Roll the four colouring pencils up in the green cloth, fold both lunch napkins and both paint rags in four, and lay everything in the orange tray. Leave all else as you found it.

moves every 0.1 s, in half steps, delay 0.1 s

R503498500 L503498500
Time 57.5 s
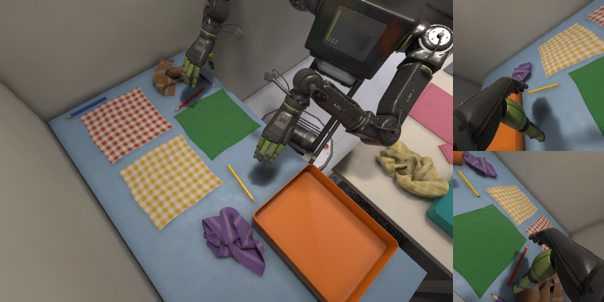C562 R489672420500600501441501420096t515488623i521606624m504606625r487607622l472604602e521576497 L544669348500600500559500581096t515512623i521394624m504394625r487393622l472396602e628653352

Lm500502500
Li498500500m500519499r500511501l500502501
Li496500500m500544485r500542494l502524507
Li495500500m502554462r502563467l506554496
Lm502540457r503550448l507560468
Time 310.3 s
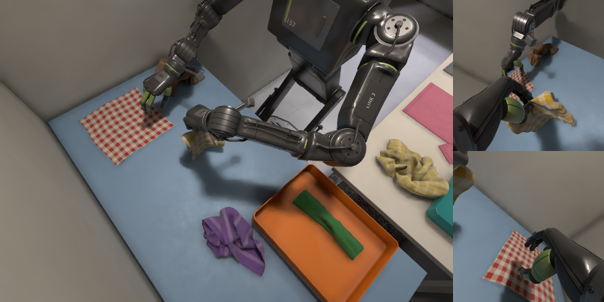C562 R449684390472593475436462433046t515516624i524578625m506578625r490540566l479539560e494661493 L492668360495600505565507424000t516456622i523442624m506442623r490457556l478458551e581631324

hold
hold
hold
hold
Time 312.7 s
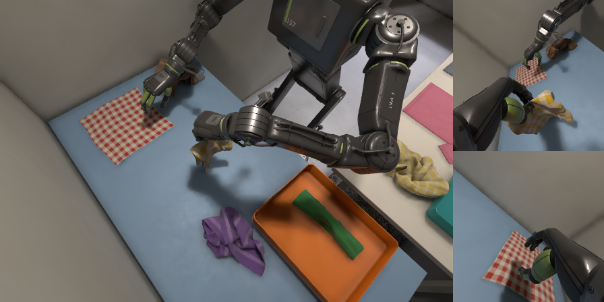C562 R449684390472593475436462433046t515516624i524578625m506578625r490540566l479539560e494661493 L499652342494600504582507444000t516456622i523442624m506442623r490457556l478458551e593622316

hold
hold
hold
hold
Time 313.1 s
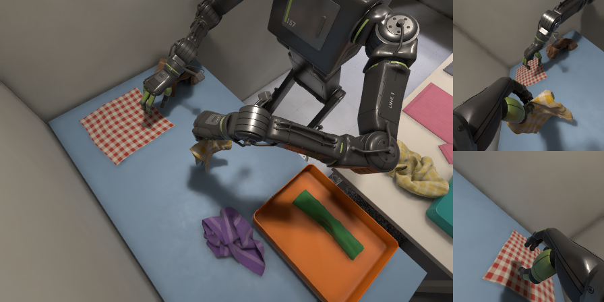C562 R449684390472593475436462433046t515516624i524578625m506578625r490540566l479539560e494661493 L499652342494600504582507444000t516456622i523442624m506442623r490457556l478458551e593622316

hold
hold
hold
hold
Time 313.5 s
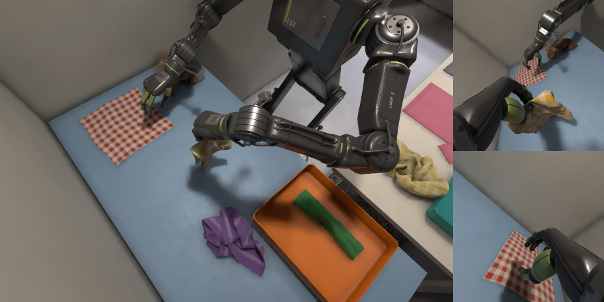C562 R449684390472593475436462433046t515516624i524578625m506578625r490540566l479539560e494661493 L499652343494600504582507444000t516456622i523442624m506442623r490457556l478458551e593622316

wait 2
L502498499
L498494488500496500500
L495488468500490500500
L492482442500482500500e497504503
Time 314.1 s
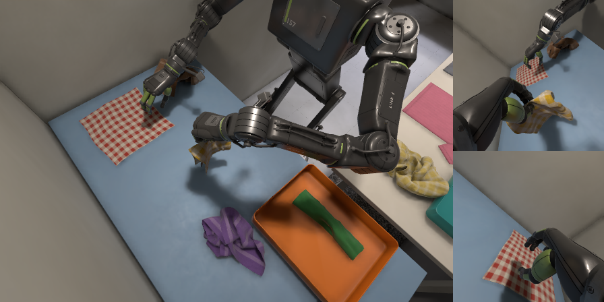C562 R449684390472593475436462433046t515516624i524578625m506578625r490540566l479539560e494661493 L499651341494600504584507445000t516456622i523442624m506442623r490457556l478458551e593622316

L493476415500476500500e494510505
L497472389500468500500e495508504
L508472364498460501500e498506501
L526476342498454501500e503506500
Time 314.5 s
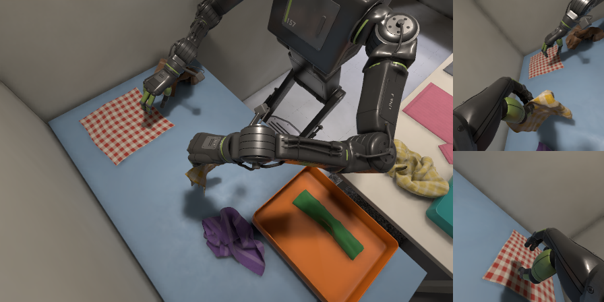C562 R449684390472593475436462433046t515516624i524578625m506578625r490540566l479539560e494660493 L497646319493600503593507464000t516456622i523442624m506442623r490457556l478458551e593623317

L548482329499448498500e510506500
L572494322499444498500e516506497
L594506325497444500500e526512497
L614518337497444500500e532518497
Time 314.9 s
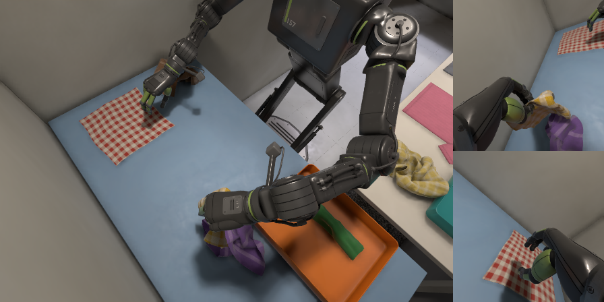C562 R449684390472593475436462433046t515516624i524578625m506578625r490540566l479539560e494660493 L509644281493600501600507503000t516456621i523442624m506442623r490457556l478458551e595624317

L627532355497446500500e538524500
L632538377497450500500t501492497e541524500
L629544399499456498500e541526503
L620544422499462498500e538528505
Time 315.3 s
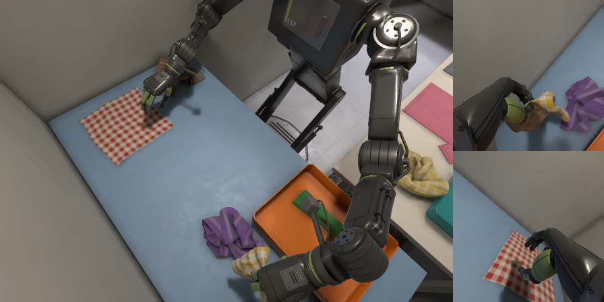C562 R449683390471593475436462433046t515516624i524578625m506578625r490540566l479539560e494660493 L536652251493600498591507541000t516456621i523442624m506442623r490457556l478458551e603629316

L607540441497468500500e535528508
L589534458496472498500e530524509
L571528473497478497500e525520508
L550520485499486498500e516516507
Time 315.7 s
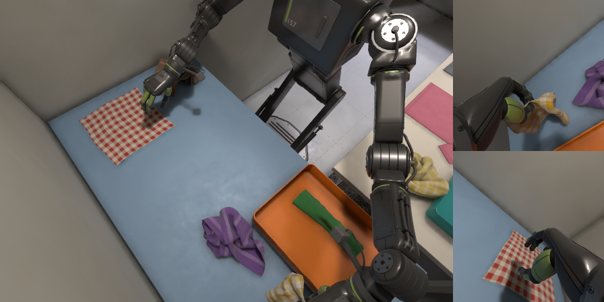C562 R449683390471593475436462433046t515516624i524578625m506578625r490540566l479539560e494660493 L558661238494600496579507561000t516456621i523442624m506442623r490457556l478458551e611635318

L531512493498492501500e508510504
L513502497
L504498502499500498500
L500496503
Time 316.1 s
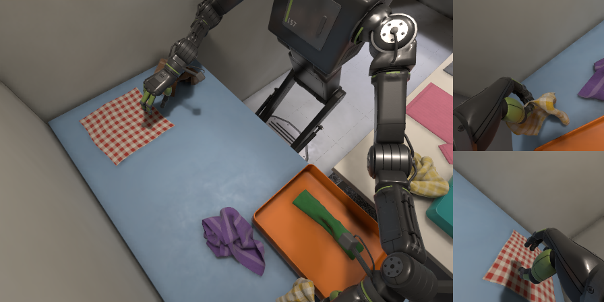C562 R449683390471593475436462433046t515516624i524578625m506578625r490540566l479539560e494660493 L564664236494600496576507565000t516456621i523442624m506442623r490457556l478458551e614637319

hold
hold
hold
L498496504
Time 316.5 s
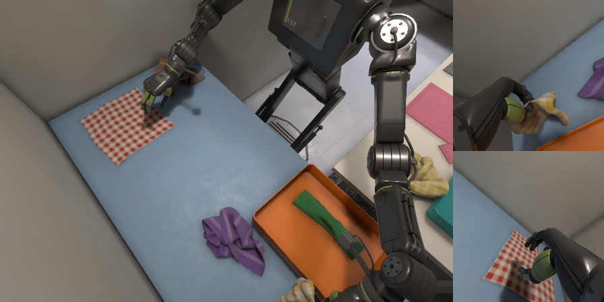C562 R449684390471593475436462433046t515516624i524578625m506578625r490540566l479539560e494660493 L564664236495600495576507565000t516456621i523442624m506442623r490457556l478458551e614637319

L498494507
hold
hold
hold
